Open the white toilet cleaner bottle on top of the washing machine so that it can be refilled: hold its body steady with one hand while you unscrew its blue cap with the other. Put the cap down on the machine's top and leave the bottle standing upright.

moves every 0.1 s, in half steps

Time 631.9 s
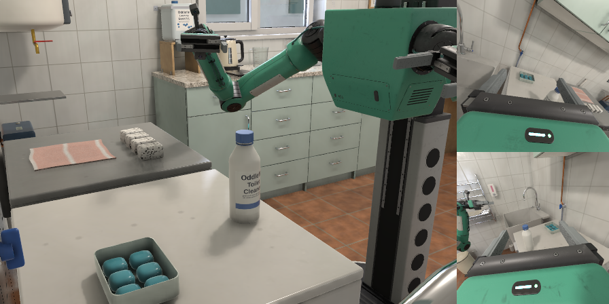C518 R483521534513507401401495487110e502576655 L578526425405507469469475592110e667604461

R502498501 L502498501500500500460
R503502499 L497500501499500497460
R504506498 L490500501498500492460
R507512493502500501500 L477502502495500482480
R512520486503502499500 L465506503493502474500
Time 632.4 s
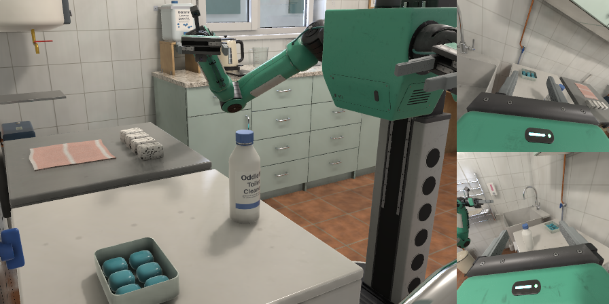C518 R484523532513508401401495487110e502576655 L574526425406515469467480592062e668600456

R516530479503502499500 L455508506492504468500
R519542474504502501500 L453510510491504466500
R524548470507502500500 L451510516491504463500
R528552465507502500500 L451510520491506463500
R527556463507502500500 L449510524493508464500
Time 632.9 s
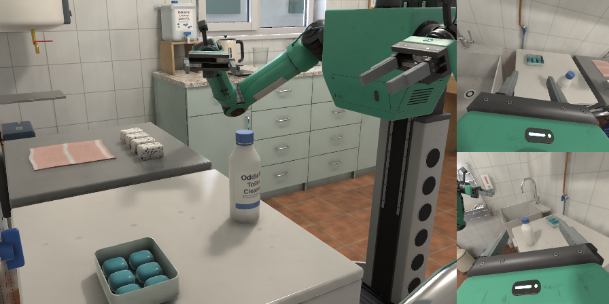C518 R490536523511513401401496489110e504580653 L560529428414543472468499595062e669576433

R526558464507502500500 L447510525493508464500e492356418
R524550468506502499500 L456510524495508468500e491358434
R519540474506502499500 L467510521496508473500e481396456
R517534478 L472508520498508477500e455446470
R518536476504502501500 L467506521498508477500e417490477
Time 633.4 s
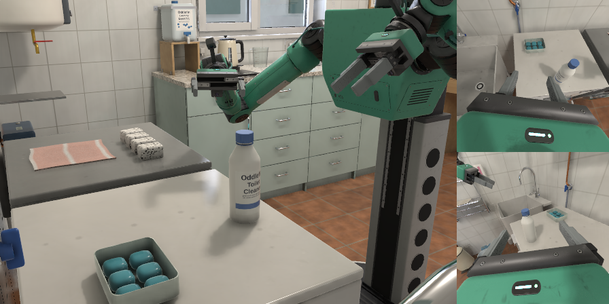C518 R495549515509518402401497490110e506585648 L549532434427563474476512596062e664546418

R521546468506502499500 L456510526497510472500
R524554463507502500500 L447512532498514467500
R523556462507502500500 L446512539499516466500
R525554462506504499500 L448512540499516466500e383480495
R528554461506504499500 L449512541498516467500e405456495
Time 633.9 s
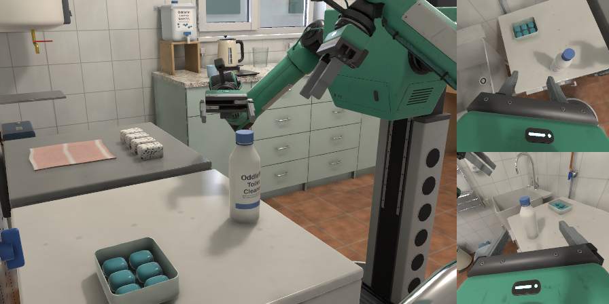C518 R501564504507524403400499493110e510592640 L534536443447582481495519598062e631547415

R526552460507502500500 L452512540500516467500e418446497
R524552460507502500500 L450514539502518468500e418446504
R522550459506502499500 L450516539504518469500e422448509
R520544463506502499500 L452518540505518467500e425448513
R518536466 L453520539506518468500e430446516
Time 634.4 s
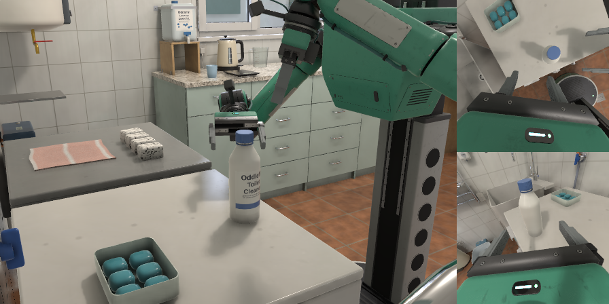C518 R506577492505529405400500495110e515598630 L520541454473596490517515597062e609532416

R513528470503502499500 L453522539507520471500e432450520
R510522473 L456522538507520471500e435452522
R508516477e505504484 L461526534509518472500e440454525
R507508483502500501500e504498483 L470526528508516477500e451462523
R504506491 L482522517507512483500e467476517
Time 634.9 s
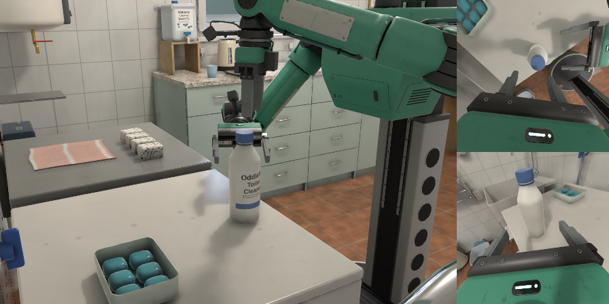C518 R508582486504531405400500495110e518601624 L510549463497600499536502593062e593519422

R503502495 L492512509504508491500e478488512
L498504506e489500505
Le496498502
R502498501
hold
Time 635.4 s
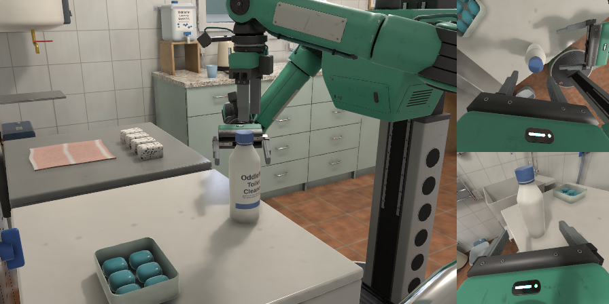C518 R508583485504531405400500495110e518602622 L509550463500600500538500593062e591517424

R501496498 L500496500500504500500
R503502492 L502498501500516500500e503486499
R502504482 L502498501500536500500e503480499
R504508469 L502496501500562500500
R505514453 L501498503500582500500
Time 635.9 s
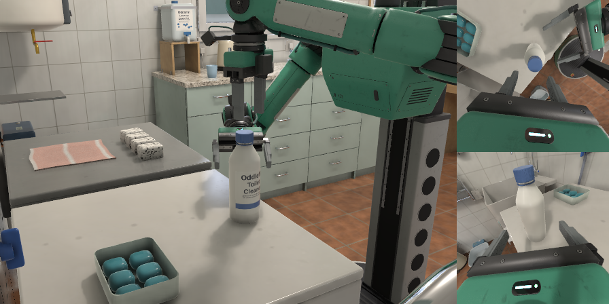C518 R508584479504531405400500495110e518601619 L509550463500600500568500574062e592514424

R505520438 L501500503500594500500
R504520436 L502498501501600498500
R505518441 L503498502501600498500
R504514450 L502498504502600501500
R505512460 L502498504502602501500e500502500
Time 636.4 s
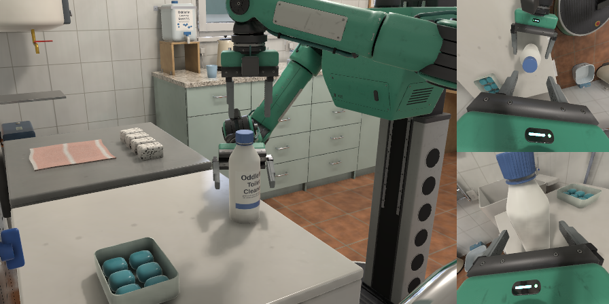C518 R509589463504531405400500495110e520601604 L509550463500600500599500490062e592516424

R503508471500500500476 L501496503500602500500
R502504482 L501496503500600500500
R501500491500500500460 L501498503500600500500e499492502
R501500498500500500470 L501498503500600500500
L501498503500600500500
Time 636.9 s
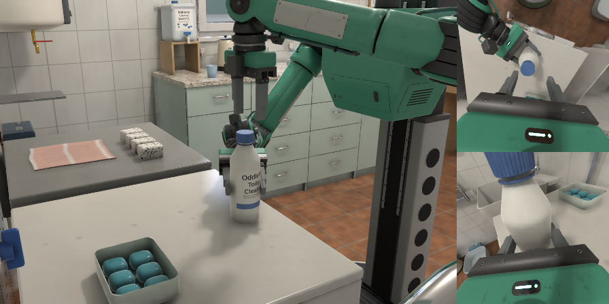C518 R509591459505531405400500495064e521600599 L509550463500600500550500413062e592515423

L501498503500594500500
L502498504500580500500
L502498504500558500500
R501498503500502500490 L501498503498534499500
L501498503498514499500e496494502
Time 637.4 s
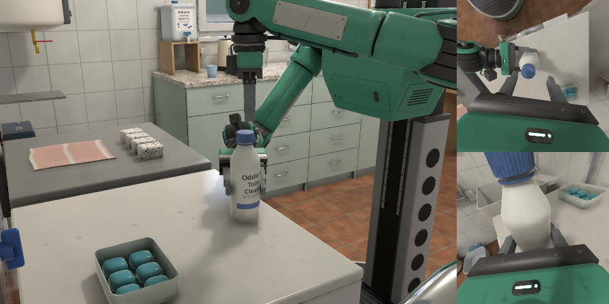C518 R509591459504531405400500496064e521601599 L509550463500600500496500400062e592516424

L501498503500504500500
hold
hold
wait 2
R502496504 L504496505
hold
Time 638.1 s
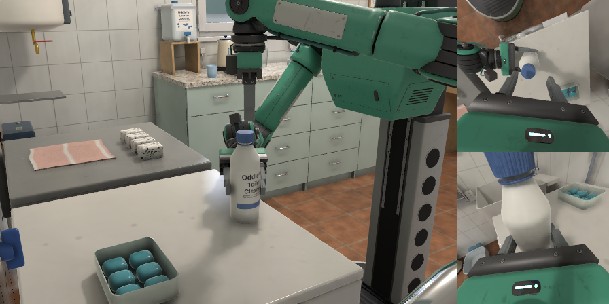C518 R509591459504531405400500496063e521600600 L509550463500600500495500400062e592515424

R502496504
hold
hold
L497504508
L494514513
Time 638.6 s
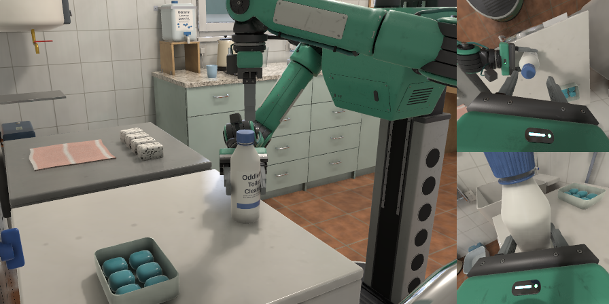C518 R509591459504531405400500496063e521601600 L509550464500600500495500400062e592515424

L491532513
L491544513
L495544511
L497536508
L499524504
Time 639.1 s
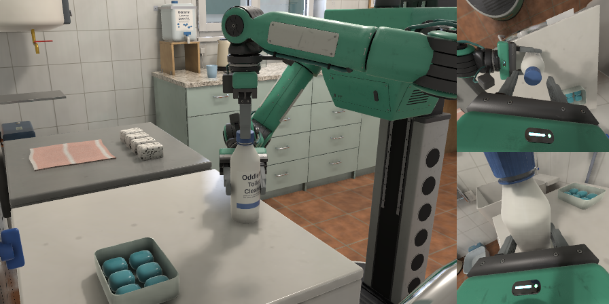C518 R509591459504531405400500496063e521600600 L507561466500600500495500400062e590520424

L501514503
L502506504
hold
hold
L501498503500500500460
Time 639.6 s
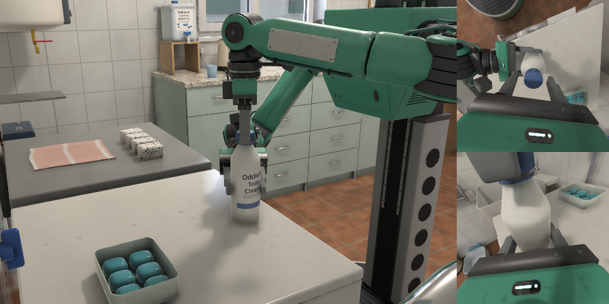C518 R509591459504531405400500496063e521600600 L507563466500600500495500400062e590521424

L501498503500500500460
L501498503500500500460
L502498504500500500463
hold
hold
hold
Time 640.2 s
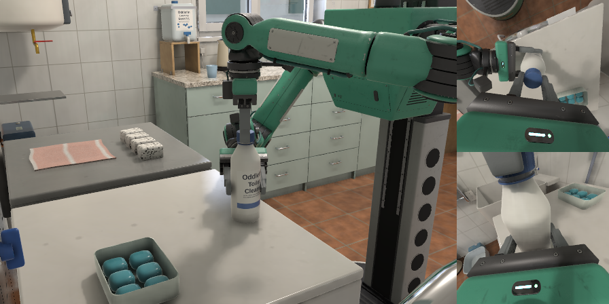C518 R509591459504531405400500496063e521601600 L507563466500600500495500400037e590521424

L501498503500484500500
L501498503500466500500
L501498503499436502500
L501498503499410502500
L501498503500396500500
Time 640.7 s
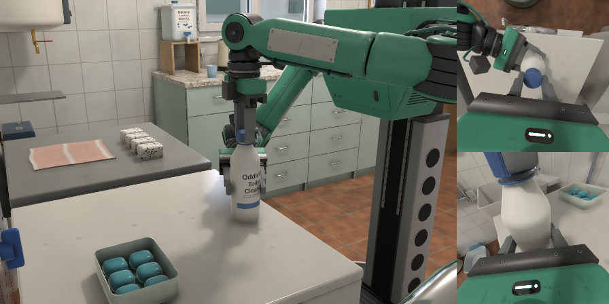C518 R509591459505531405400500495063e521600600 L507563466500600500546500411037e590521424

R501496503500502500500 L502498501500392500500
L502498504500392500500e499498502
L502498504500390500500
L502498504498392499500
R502496501 L501498503498392499500
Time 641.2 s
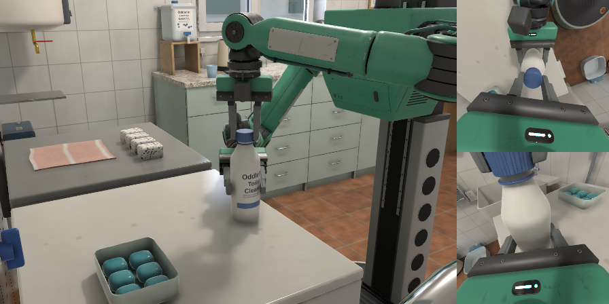C518 R509591459504531405400500496063e521601600 L507563466500600500600500493037e590521424

L501500503500392500500
L502500504500392500500
L502500504500390500500
L501500503500390500500e496496502
L501500503500392500500
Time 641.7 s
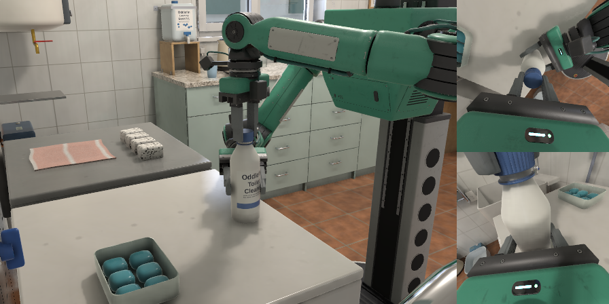C518 R509591459504531405400501496063e521601600 L507563466500600500558500582037e590520424

L501500503500392500500
L501500503500392500500
L499500504500392500500
L499502504500392500500
L501502503500390500500
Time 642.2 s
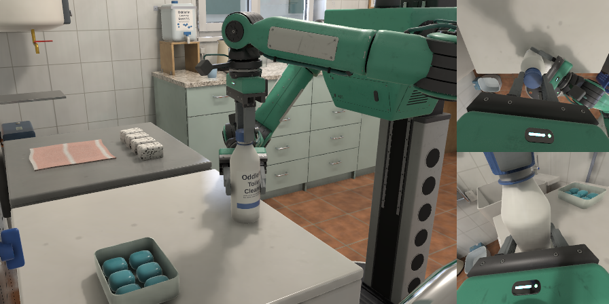C518 R509591459504532405400501496063e521600600 L507562466500600500461500592037e590520424

L501502503500390500500
L501502503500392500500
L501502503500392500500
L501502503499392502500e496498502
L501502503499392502500
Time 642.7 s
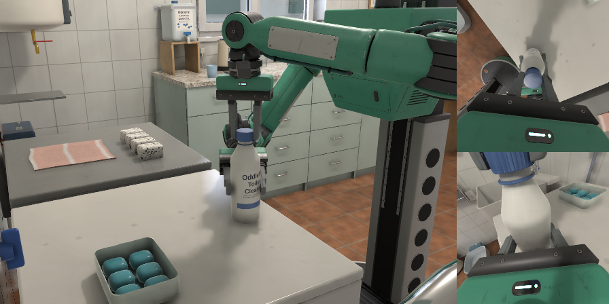C518 R509591459504532405400500496063e521600599 L507562466500600500401500515037e590520424

L499502502500392500500
R501496503 L499502502500394500500
L501502503500402500500
L502502501499428502500
L502502501500454500500
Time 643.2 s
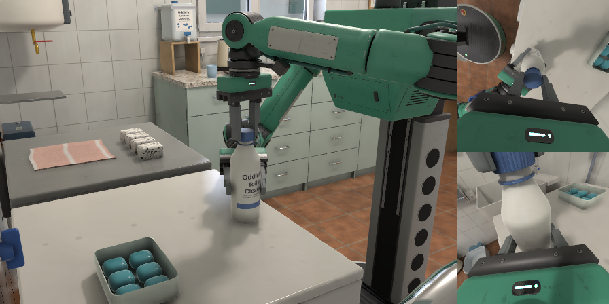C518 R509591459504532405400500496063e521601600 L507562466500600500422500438037e590520424

L501496503500476500500
L501490503
L501482503
L502480501
hold
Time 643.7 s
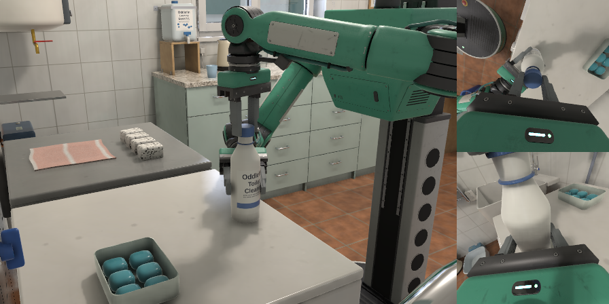C518 R509591459504531405400500496063e521601600 L507560466500600500426500433037e590519424

L502494504
hold
L501498503
L501496503
L502486501
L504472493500504500500
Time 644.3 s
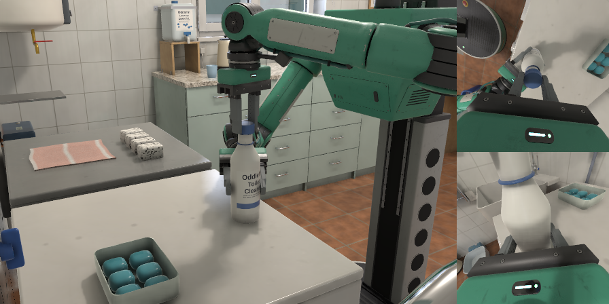C518 R509591459504531405400500496063e521601600 L507558466500600500426500433037e590518424

L516466468500512500500
L528470442500518500500
L536494423500522500500e549498477
L538522417500526500500e557508475
L534548422500524500500
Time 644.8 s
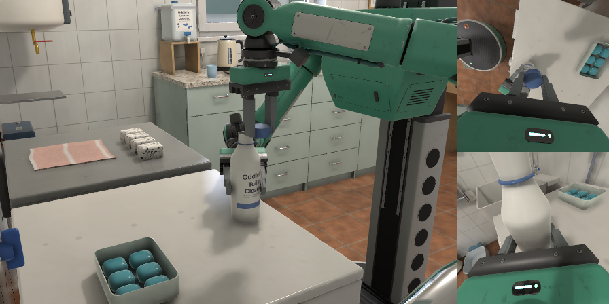C518 R509591459504531405400500496063e521601600 L515557447500600501414500449037e601517419

L532566433500522500500
L525578447498518499500
L520586458497514501500
L515592469499510502500
L513596477500508500500
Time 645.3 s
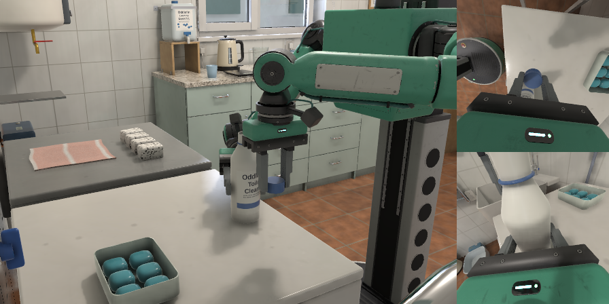C518 R509591459504531405400500496063e521601600 L520581434500600500408500461037e612527415

L510594485500506500500
L505590492
L503580495499502502500
L504568498
L504554501
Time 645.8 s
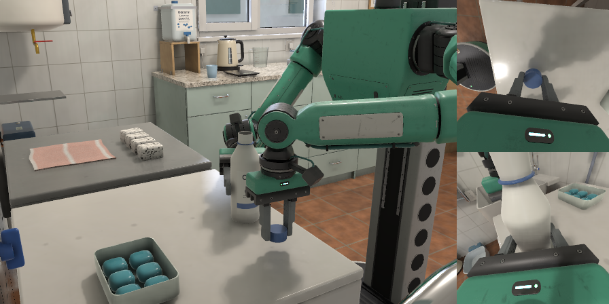C518 R509591459504531405400500496063e521601600 L521603431500600500407500464037e613536416

L502540501e492514504
L501526503e491506503
L501514503
L501506503
hold
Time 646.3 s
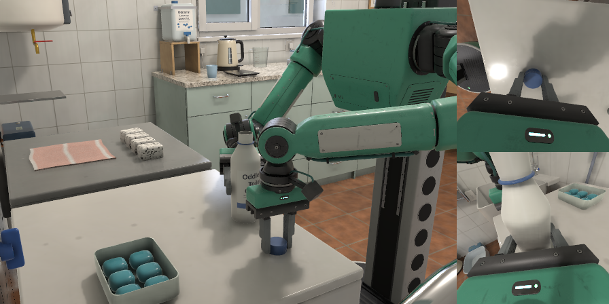C518 R509591459504531405400500496063e521601600 L521609431500600500407500464037e613538416

hold
R501498503500500500537 L501502503500500500526
R501496503
hold
hold
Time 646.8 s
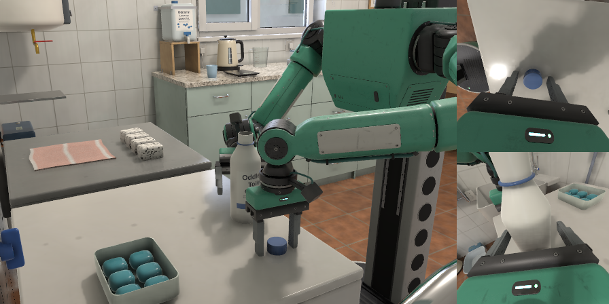C518 R509590459504531405400500496100e521601600 L521609431500600500407500464062e613539416

L502494504
R500494514 L502484504
R500490529 L501468503498500503500
R499480552503500499500 L502442504493500510500
R496468572504500501500 L506422506487500516500
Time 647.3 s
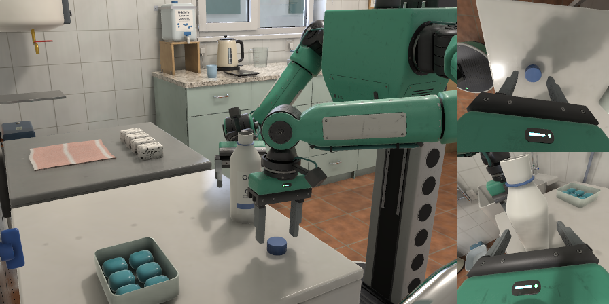C518 R509588467504533406400500496100e520601605 L521600432495600497407494464063e615536415

R497458582512500500500 L509420508483500522500
R497454582517500499500 L509430508481500526500
R497454570521500502500 L510442507480500527500
R497460555521498502500 L507448507480500527500
R498472539516498501500 L507456507484502525500
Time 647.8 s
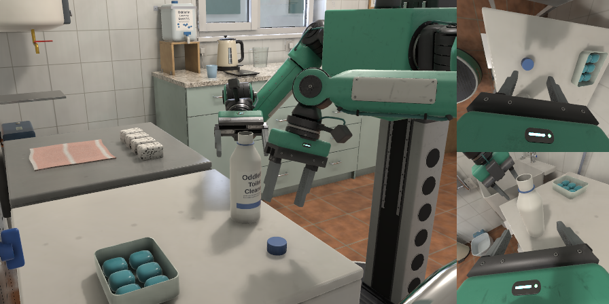C518 R508577485504547412400500495100e512596615 L523584433470593480412465467063e627531412

R499482523509500501500 L507466507486502522500
R501490510504500501500 L506478506490500515500
L504486505495500508500
L499492504498500503500
hold
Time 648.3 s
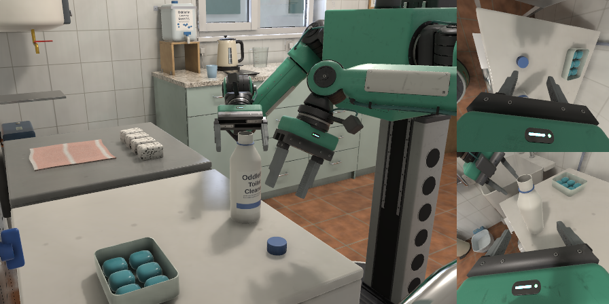C518 R508576487504550414400500495100e509594616 L524579434461588474416454470063e632530412

L501498503
hold
R502498504
hold
hold
hold
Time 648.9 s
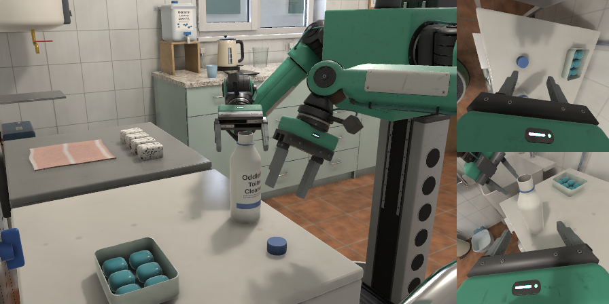C518 R508576487504550414400500495100e510594616 L524579434461588474416454470063e632530412

hold
hold
hold
hold
hold
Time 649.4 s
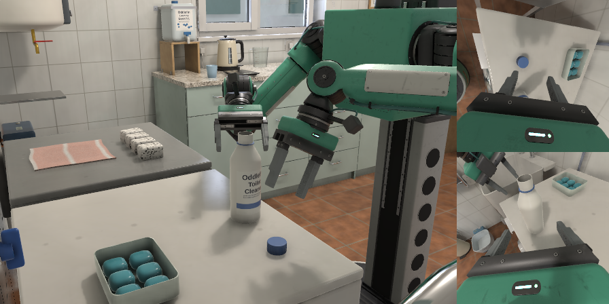C518 R508576487504550414400500495100e510594616 L524579434461588474416455470063e632530412

done
